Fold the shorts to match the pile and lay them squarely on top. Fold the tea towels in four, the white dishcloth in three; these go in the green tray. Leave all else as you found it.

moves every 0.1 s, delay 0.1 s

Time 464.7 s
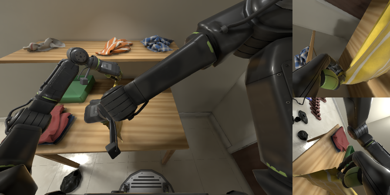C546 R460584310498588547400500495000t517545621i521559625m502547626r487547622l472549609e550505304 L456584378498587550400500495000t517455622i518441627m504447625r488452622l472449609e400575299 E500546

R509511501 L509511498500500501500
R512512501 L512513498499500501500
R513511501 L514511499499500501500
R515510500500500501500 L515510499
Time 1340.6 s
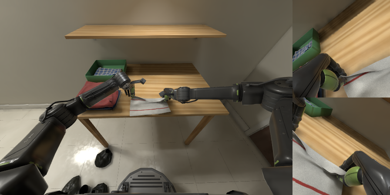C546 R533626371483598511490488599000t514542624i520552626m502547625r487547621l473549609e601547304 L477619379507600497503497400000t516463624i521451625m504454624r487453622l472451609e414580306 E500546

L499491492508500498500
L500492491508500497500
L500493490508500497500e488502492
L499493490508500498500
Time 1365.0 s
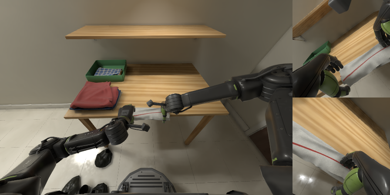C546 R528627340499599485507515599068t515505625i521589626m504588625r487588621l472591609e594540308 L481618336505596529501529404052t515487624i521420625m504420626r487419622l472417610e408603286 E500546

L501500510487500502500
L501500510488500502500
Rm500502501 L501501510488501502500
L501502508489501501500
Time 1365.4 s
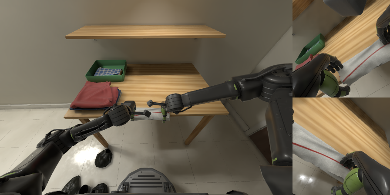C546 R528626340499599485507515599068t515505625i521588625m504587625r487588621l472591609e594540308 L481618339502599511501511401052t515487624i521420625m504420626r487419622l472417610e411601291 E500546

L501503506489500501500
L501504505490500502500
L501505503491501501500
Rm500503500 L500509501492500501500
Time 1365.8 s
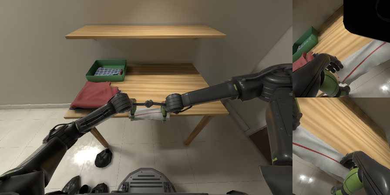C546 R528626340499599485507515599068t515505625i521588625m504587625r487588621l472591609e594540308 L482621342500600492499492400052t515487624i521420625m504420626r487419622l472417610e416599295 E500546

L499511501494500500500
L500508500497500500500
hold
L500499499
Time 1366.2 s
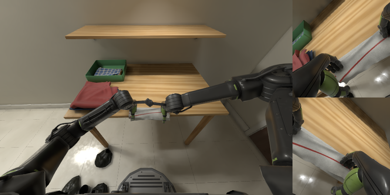C546 R528626340499599485507515599068t515505625i521588625m504588625r487588621l472591609e594540308 L482625342499599484499484401052t515487624i521420625m504420626r487419622l472417610e417600295 E500546

Ri500499500
hold
L500500499
L500501499
L500502499
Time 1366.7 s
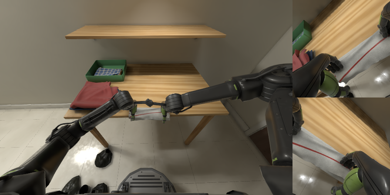C546 R528626340499599485507515599068t515505625i521588625m504588625r487588621l472591609e594540308 L482625342499599485500485401052t515487624i521420625m504420626r487419622l472417610e416600295 E500546

Ri500498500 L500502499
Rm500503501 L500502499
L500502499
L500502498
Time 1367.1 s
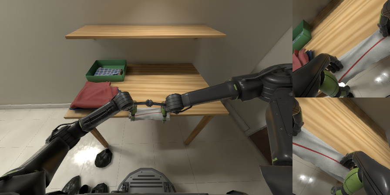C546 R528626340499599485507515599068t515505625i521588625m504588625r487588621l472591609e594540308 L482626342499599485500485401052t515487624i521420625m504420625r487419622l472417610e416600295 E500546

L500502498
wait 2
R500501500i501500501 L500502500
R500501501 L500502501
R500501503 L500502503
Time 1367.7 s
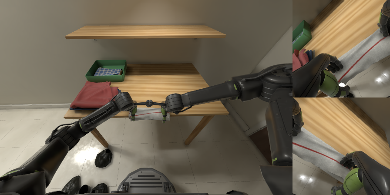C546 R528626340499599485507515599067t515505625i521587626m504588625r487588621l472591609e594540308 L482626343499599485500485401051t515487624i521421625m504421625r487419622l472417610e416600295 E500546

R500501504i500501500 L500502504i501498501m501498500
R500501504i500502499 L500502505
R500501505499499500500 L499502505i501496501m500496501
R500501505i500503499 L499503506
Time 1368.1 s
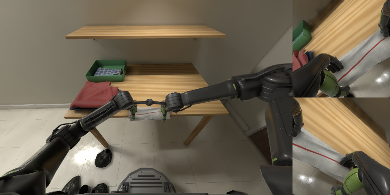C546 R528626342499599485506515599067t515505625i521587626m504588625r487588621l472591609e594540309 L482626345499599485499485401050t515487624i521423625m505421625r487419622l472417610e417600295 E500546

R500501505500499500500 L499503507i500494500
R500502506 L499503507m500497501
R500501507 L499503507i500493500
R500501507499499500500 L499503508m500496501
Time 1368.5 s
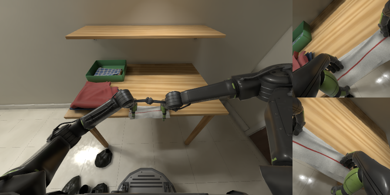C546 R528627344499599485505515599068t515505625i521589625m504587625r487588621l472591609e593540309 L482626348500599486499486401051t515487624i521421625m504421625r487419622l472417610e417599296 E500546

R500502507m500504500 L500503508
R500502507 L500503507
R500501506500499500500i500500501 L499503507i500495500
R500501506 L499503507
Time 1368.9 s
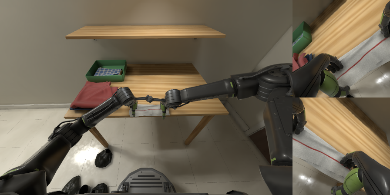C546 R528627347500599485504515599068t515505625i521589625m504588625r487588621l472591609e593540309 L482626351499599486499486401052t515487624i521420625m504420625r487419622l472417610e418598298 E500546

R500502505499499500500m500504501 L499503506
R500502504m500503501 L500503506i500495501
R500502504i500501500 L500503505m499496501
R500502505 L499503505
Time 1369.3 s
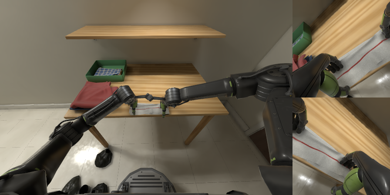C546 R529627350500599485503515599068t515505625i521588626m504589625r487588621l472591609e592540310 L482626354499599486499486401052t515487624i521419625m504420625r487419622l472417610e419598299 E500546

R500502504499499500500 L499503505
R500502503 L499503503i500496500
Ri500502499m500503500
Lm500498501
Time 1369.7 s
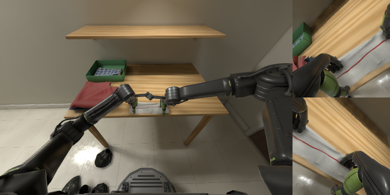C546 R529627351500599485503515599068t515505625i521587626m504588625r487588621l472591609e592540310 L482626356500599486499486401053t515487624i521419626m504419625r487419622l472417610e420597299 E500546

Li500497500
hold
R500501499 Lm500498501
R500501498 L499503498
R500501497m500502501 L499503496m500499501
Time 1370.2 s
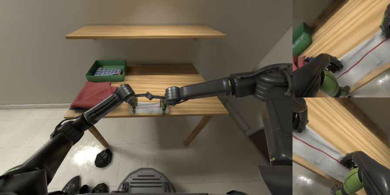C546 R529627351500599485503515599069t515505625i521589625m504589625r487588621l472591609e592540310 L482626356500599486499486401053t515487624i521419626m504419626r487419622l472417610e420597299 E500546

R500501496 L499502495i501498499
R500501495i500500501 L499502494
R500501494i500499501m500500501 L499502493
R500501494m500499501 L499502492i500502500m501501500
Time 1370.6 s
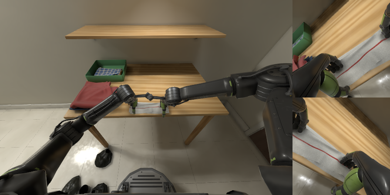C546 R529626349500599485503515599070t515505625i521590626m504591625r487588621l472591609e593540309 L482626354499599486499486401055t515487624i522417625m504418626r487419622l472417610e419598298 E500546

R500501493i500498500m500498501 L500502492
R500501493m500497501 L500502492m500502500
R500501493 L499502491
R500501493m500497500 L499501491
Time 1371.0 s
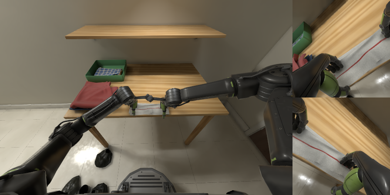C546 R528626347500599485503515599069t515505625i521588626m504590626r487588621l472591609e593540309 L481626351499599486500486401053t515487624i521419625m504419625r487419622l472417610e418599297 E500546

R500500493 L500501491m500501500
R501500493 L500502492
R501500494m500498500 L500501492m500501500
R500500494 L500501492
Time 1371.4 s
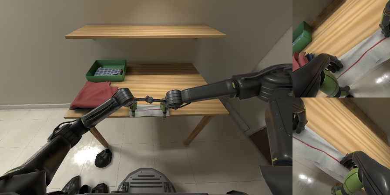C546 R529626345500599485503515599068t515505625i521588626m504588626r487588621l472591609e594540308 L481626348499599485500485401052t515487624i521419625m504420625r487419622l472417610e418599296 E500546

R500500494 L500501493i499501501
R500500495 L499501494
R500500496 L499502494
R500501496 L499502494
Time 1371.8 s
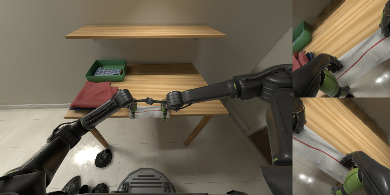C546 R529626343500599485502515599068t515505625i521588626m504588626r487588621l472591609e595540308 L481626346500599486500486401052t515487624i521419626m504420625r487419622l472417610e417600295 E500546

Ri500501500
Rm500500499
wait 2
Li500501499
L500502497
Rm500500501 L500502496
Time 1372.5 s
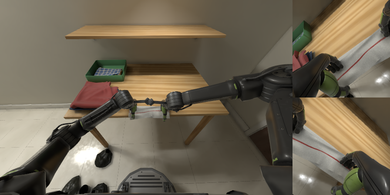C546 R529626342500599485502515599068t515505625i521588626m504588625r487588621l472591609e595540308 L481626345500599486500486401052t515487624i521420625m504420625r487419622l472417610e417600295 E500546

L500502495i501501500
L499501495m500499500
Ri500500499m500501500 L499501496
hold
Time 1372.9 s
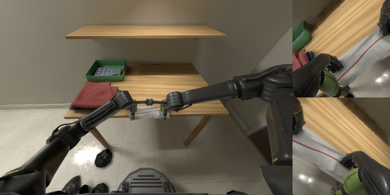C546 R529626342500599485502515599068t515505625i521588625m504588625r487588621l472591609e595540308 L481626344499599485500485401052t515487624i522420625m504420625r487419622l472417610e417600295 E500546

hold
L500500498
R499501499 L499494498500500498500i499500501
Ri500500501m500501501 L498488498502499496500
L498488497505499496500
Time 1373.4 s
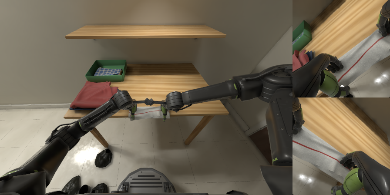C546 R529627342500599485503515599068t515505625i521588625m504588625r487588621l472591609e595540308 L481624344502599487500487401052t515487624i521420626m504419625r487419622l472417610e415600294 E500546

L499491496507500497500
L500493494509500497500i500500499
R500501499 L500494493511499497500
L499496490511499498500
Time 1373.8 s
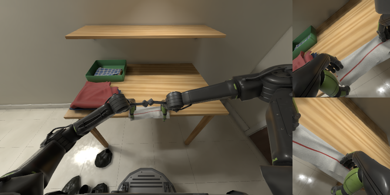C546 R529626343500599485503515599068t515505625i521588626m504588625r487588621l472591609e595540308 L481621342507600500500500400052t515487624i521421625m504419625r487419622l472417610e412602290 E500546

L499497488511500498500
Rm500502501 L500497487512500497500
L500498487513499497500
L500499487513499498500
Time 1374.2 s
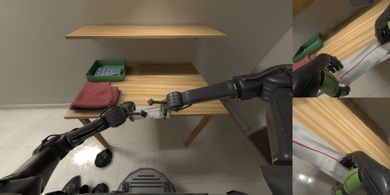C546 R529626343500599485503515599068t515505625i521588626m504588626r487588621l472591609e595540308 L481620338511598519501519402052t515487624i521420625m504419625r487419622l472417610e407605283 E500546

Rm500502500 L500500488513500498500
R500501499i501500500 L501502488514500499500
L501503488515500499500e492506481
L501504488515500499500e492505481
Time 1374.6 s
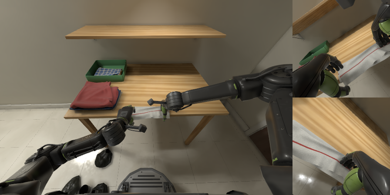C546 R529626343500599485503515599068t515505625i521588626m504588625r487588621l472591609e595540308 L481620334513591540502540408052t515487624i521420625m504419625r487419622l472417610e404608275 E500546

L501505488514500499500
L502505489514500499500
L501506490514499500500
L501507492514499500500
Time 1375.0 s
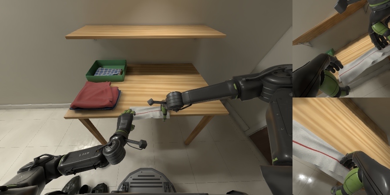C546 R529626343500599485503515599068t515505625i521588625m504588625r487588621l472591609e595540308 L482622329513580558502559419052t515487624i521420625m504419625r487419622l472417610e402611266 E500546

L501507494513500499500
Ri500501500 L501509495513500500500
L502510496512500500500e501503492
L502511496512500500500e502503494
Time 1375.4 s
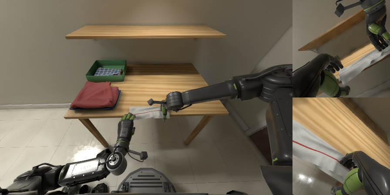C546 R529626343500599485503515599068t515505625i521588625m504588625r487588621l472591609e595540308 L483626328513567573502573432052t515487624i521420625m504419625r487419622l472417610e401613260 E500546

L501512497511499501500
L501512497510499500500
L501511499510500500500
L502510505508500500500
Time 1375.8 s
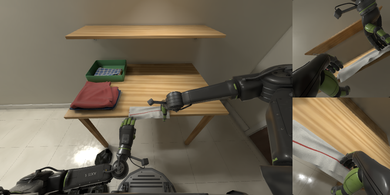C546 R529626343500599485503515599068t515505625i521588625m504588625r487588621l472591609e595540308 L483631327513554583502584445052t515487624i521420625m504419625r487419622l472417610e403615258 E500546

Ri500500499 L502508510505500500500
hold
Rm501502501 L499500502
hold
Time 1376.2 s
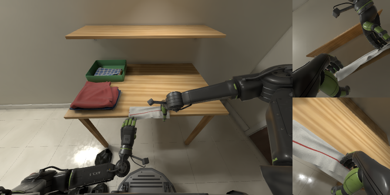C546 R529627343500599485503515599068t515505625i521588625m504588625r487588621l472591609e595540308 L484633330513550585502586449052t515487624i521420625m504419625r487419622l472417610e404616258 E500546

Ri500500501
L500500500
L499500502
Rm500502500 L497500504
L496501505501500501500
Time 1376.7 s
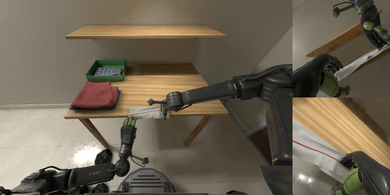C546 R529626343500599485503515599068t515505625i521588625m504588626r487588621l472591609e595540308 L483633331513550585502586449052t515487624i521420625m504419625r487419622l472417610e404616259 E500546

L496501505
L496500505
L496500506
L497500506
